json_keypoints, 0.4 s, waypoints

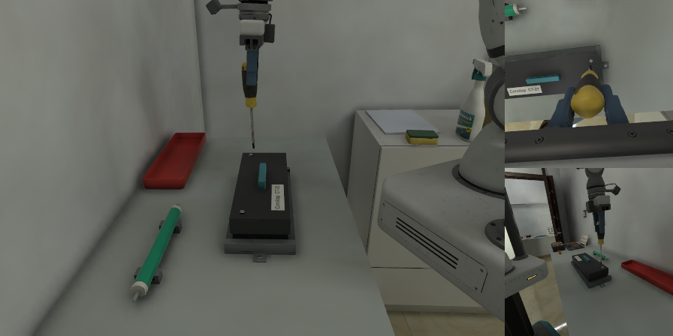R 435 343 255, -1 6 -100, 88 -47 -4, 33. Base. Camera -323 661 422, 84 -35 -43, -39 -92 -2
{"arm": {"points": [435.9, 335.7, 375.1, 411.7, 355.3, 256.3, 458.1, 330.4, 254.4]}, "base": [0.0, 0.0, 0.000]}

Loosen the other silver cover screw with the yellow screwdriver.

{"arm": {"points": [438.6, 339.3, 367.4, 418.2, 356.9, 248.4, 457.2, 336.1, 246.9]}, "base": [0.1, 0.0, 0.001]}
